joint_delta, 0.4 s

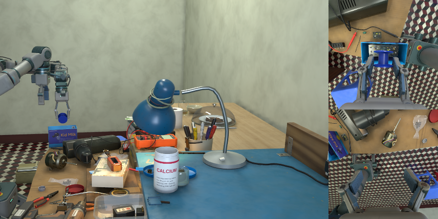R joints 90 63 -56 118 -81 115 -124, 421 -309 963, 0 0 -100, 0 -100 0, 96. L joints 94 29 -88 112 85 -77 3, 451 9 819, 4 -24 -97, -98 -19 1, 46. Torso joints 230. Base. Camera 772 -2019 1323, 11 97 -22, 99 -11 2

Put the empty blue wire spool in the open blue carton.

L481495488507474513514494
